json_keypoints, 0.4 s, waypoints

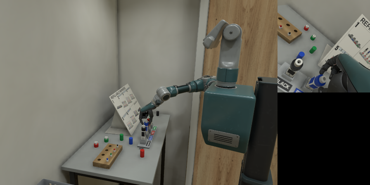R 503 -220 113, -1 0 -100, 97 26 -1, 16, tips 7 24 124, 22 66 125, 7 45 69, -10 42 62, -22 41 56. Base. Camera 1 799 617, 46 -85 -26, -88 -48 1
{"arm": {"points": [503.7, -219.8, 233.1, 485.6, -225.0, 113.3, 520.6, -215.6, 113.0], "thumb": [7.4, 24.3, 124.0], "index": [22.4, 66.2, 125.5], "middle": [6.7, 44.7, 69.5], "ring": [-9.6, 41.6, 61.8], "little": [-21.8, 40.7, 56.0]}, "base": [0.0, 0.0, 0.000]}

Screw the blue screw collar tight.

{"arm": {"points": [503.7, -220.1, 233.0, 493.4, -223.2, 113.1, 512.7, -218.0, 113.0], "thumb": [8.3, 43.0, 123.1], "index": [24.0, 47.2, 121.6], "middle": [6.7, 44.6, 68.6], "little": [-21.6, 40.8, 56.1]}}
